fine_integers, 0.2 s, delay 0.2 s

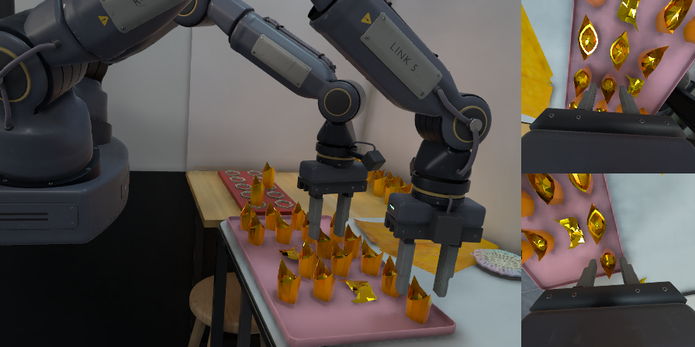R 568 -379 50, 0 1 -100, 98 -20 0, 42. L 515 -175 50, 0 1 -100, -98 -19 0, 42. Base. Camera 201 -862 322, 26 94 -24, 97 -25 8
56832,-37925,5001,-24258,-19867,-42,4229,51535,-17535,5028,-24247,19904,57,4171,0,0,0

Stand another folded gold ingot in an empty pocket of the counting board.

56721,-37949,2971,-24288,-19854,-56,2943,51482,-17576,2988,-24283,19862,25,2753,-14,-2,-4
